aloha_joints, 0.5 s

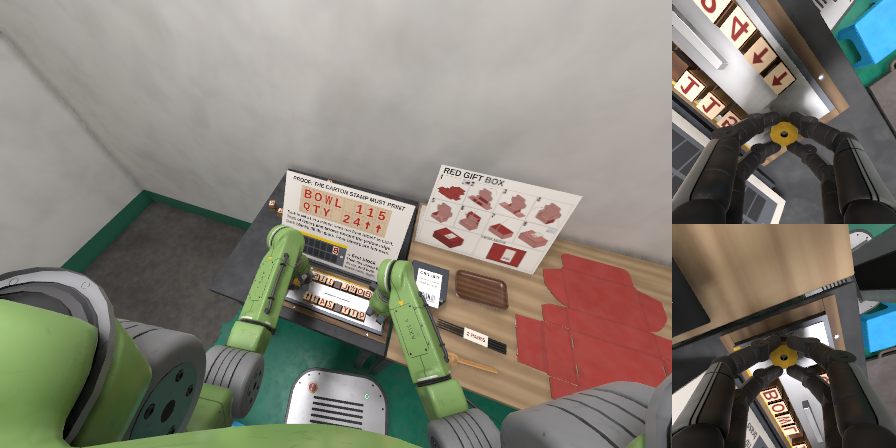R joints -21 -38 58 73 143 113 14, 356 -92 869, 0 0 -100, -86 51 0, 5, tips 19 -11 146, 18 11 146, -18 10 145, -18 -9 145. L joints -3 -34 66 57 35 -109 -16, 413 182 868, 0 0 -100, -59 81 0, 8, tips 19 12 146, 18 -11 146, -18 -11 145, -18 11 146. Torso joints 834. Base. Head 8 55. Camera 103 11 1671, 57 8 -82, 14 -99 0
[-0.048, -0.588, 1.154, 0.997, 0.611, -1.896, -0.283, 0.06, 0.019, 0.012, 0.146, 0.018, -0.011, 0.146, -0.018, -0.011, 0.145, -0.018, 0.011, 0.146, -0.361, -0.667, 1.011, 1.275, 2.499, 1.970, 0.247, 0.04, 0.019, -0.011, 0.146, 0.018, 0.011, 0.146, -0.018, 0.010, 0.145, -0.018, -0.009, 0.145, 0.834, 0.000, 0.000, 0.000, 0.140, 0.959]

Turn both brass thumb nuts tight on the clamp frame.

[-0.045, -0.529, 1.026, 1.116, 0.652, -1.975, -1.393, 0.06, 0.018, 0.012, 0.146, 0.018, -0.012, 0.147, -0.018, -0.011, 0.145, -0.018, 0.011, 0.146, -0.360, -0.623, 0.932, 1.340, 2.469, 2.023, 1.365, 0.06, 0.018, -0.011, 0.146, 0.018, 0.011, 0.146, -0.018, 0.012, 0.146, -0.018, -0.011, 0.146, 0.832, 0.000, 0.000, 0.000, 0.140, 0.959]
